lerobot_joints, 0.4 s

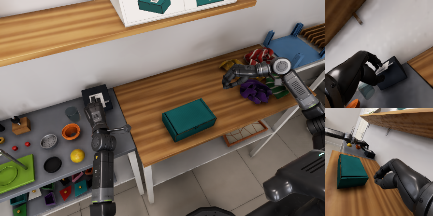R joints 67 54 -33 88 111 -65 -29, 564 -232 155, 15 50 -85, 54 68 49, 0, tips 15 41 124, 23 50 125, 7 50 125, -9 42 61, -21 40 55. L joints 59 41 -40 79 9 -23 46, 757 313 79, 76 -5 -64, -64 4 -77, 26, tips 15 -26 125, 24 -67 125, 6 -67 125, -10 -40 66, -21 -39 60. Torso joints 202. Base. Camera 135 305 833, 53 -27 -81, -44 -90 1
{"right_j1.pos": 67.1, "right_j2.pos": 54.1, "right_j3.pos": -33.3, "right_j4.pos": 88.4, "right_j5.pos": 111.3, "right_j6.pos": -65.1, "right_j7.pos": -29.3, "right_grip.pos": 0, "right_thumb_x.pos": 14.9, "right_thumb_y.pos": 41.3, "right_thumb_z.pos": 124.4, "right_index_x.pos": 23.4, "right_index_y.pos": 50.5, "right_index_z.pos": 125.2, "right_middle_x.pos": 6.6, "right_middle_y.pos": 50.2, "right_middle_z.pos": 125.1, "right_ring_x.pos": -9.5, "right_ring_y.pos": 41.5, "right_ring_z.pos": 60.8, "right_little_x.pos": -20.9, "right_little_y.pos": 39.8, "right_little_z.pos": 55.1, "left_j1.pos": 58.8, "left_j2.pos": 41.4, "left_j3.pos": -40.2, "left_j4.pos": 78.6, "left_j5.pos": 9.3, "left_j6.pos": -23.4, "left_j7.pos": 46.4, "left_grip.pos": 27, "left_thumb_x.pos": 14.7, "left_thumb_y.pos": -26.3, "left_thumb_z.pos": 124.8, "left_index_x.pos": 23.5, "left_index_y.pos": -67.0, "left_index_z.pos": 125.4, "left_middle_x.pos": 6.2, "left_middle_y.pos": -67.3, "left_middle_z.pos": 125.4, "left_ring_x.pos": -10.2, "left_ring_y.pos": -39.8, "left_ring_z.pos": 66.1, "left_little_x.pos": -21.4, "left_little_y.pos": -39.0, "left_little_z.pos": 59.8, "t1.pos": 202.4, "forward.pos": 0.0, "left.pos": 0.0, "turn_left.pos": 0.0}

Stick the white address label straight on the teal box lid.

{"right_j1.pos": 67.1, "right_j2.pos": 54.1, "right_j3.pos": -33.3, "right_j4.pos": 88.4, "right_j5.pos": 111.3, "right_j6.pos": -65.1, "right_j7.pos": -29.3, "right_grip.pos": 0, "right_thumb_x.pos": 14.8, "right_thumb_y.pos": 44.2, "right_thumb_z.pos": 123.5, "right_index_x.pos": 23.0, "right_index_y.pos": 49.0, "right_index_z.pos": 124.7, "right_middle_x.pos": 6.2, "right_middle_y.pos": 49.0, "right_middle_z.pos": 124.4, "right_ring_x.pos": -9.7, "right_ring_y.pos": 41.3, "right_ring_z.pos": 61.2, "right_little_x.pos": -20.6, "right_little_y.pos": 39.8, "right_little_z.pos": 55.0, "left_j1.pos": 58.7, "left_j2.pos": 41.4, "left_j3.pos": -40.1, "left_j4.pos": 78.7, "left_j5.pos": 9.2, "left_j6.pos": -23.5, "left_j7.pos": 46.5, "left_grip.pos": 13, "left_thumb_x.pos": 14.8, "left_thumb_y.pos": -34.6, "left_thumb_z.pos": 124.8, "left_index_x.pos": 23.6, "left_index_y.pos": -60.2, "left_index_z.pos": 125.4, "left_middle_x.pos": 6.1, "left_middle_y.pos": -60.4, "left_middle_z.pos": 125.5, "left_ring_x.pos": -10.5, "left_ring_y.pos": -39.8, "left_ring_z.pos": 65.7, "left_little_x.pos": -21.0, "left_little_y.pos": -39.0, "left_little_z.pos": 59.8, "t1.pos": 202.4, "forward.pos": -0.2, "left.pos": 0.0, "turn_left.pos": 0.0}
